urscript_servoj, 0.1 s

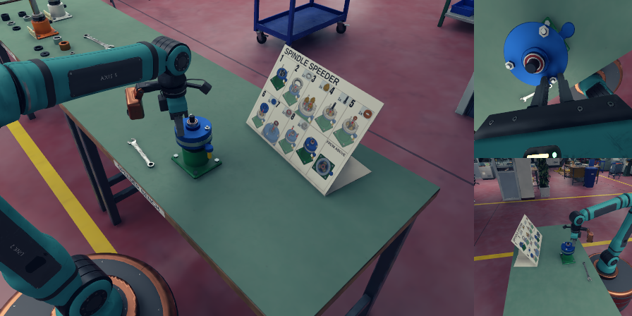R joints -15 -17 118 0 78 -145, 469 109 154, 0 0 -100, -34 -94 0, 19. Camera 118 -678 789, 43 61 -66, 82 -58 -1
servoj([-0.2594, -0.2882, 2.0582, 0.0006, 1.3694, -2.5348])
rq_move(211)

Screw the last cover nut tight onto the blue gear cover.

servoj([-0.2601, -0.2872, 2.0574, 0.0009, 1.3699, -2.5344])
rq_move(255)
